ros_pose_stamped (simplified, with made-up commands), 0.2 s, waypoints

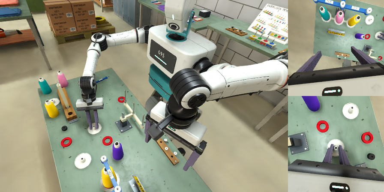R 542 -21 753, 13 31 -94, 92 -39 0, 22. L 409 390 1048, 0 0 -100, 34 -94 0, 128. Base. Camera 610 525 1499, -42 -58 -70, -84 53 6
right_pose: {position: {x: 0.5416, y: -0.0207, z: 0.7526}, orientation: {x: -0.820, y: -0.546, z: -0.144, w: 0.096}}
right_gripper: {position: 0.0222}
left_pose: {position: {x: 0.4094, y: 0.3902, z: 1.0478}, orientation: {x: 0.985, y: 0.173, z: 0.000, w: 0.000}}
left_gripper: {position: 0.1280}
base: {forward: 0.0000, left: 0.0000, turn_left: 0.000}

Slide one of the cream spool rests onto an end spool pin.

right_pose: {position: {x: 0.5360, y: -0.0166, z: 0.7828}, orientation: {x: -0.820, y: -0.546, z: -0.144, w: 0.096}}
right_gripper: {position: 0.0002}
left_pose: {position: {x: 0.4095, y: 0.3903, z: 1.0480}, orientation: {x: 0.985, y: 0.173, z: 0.000, w: 0.000}}
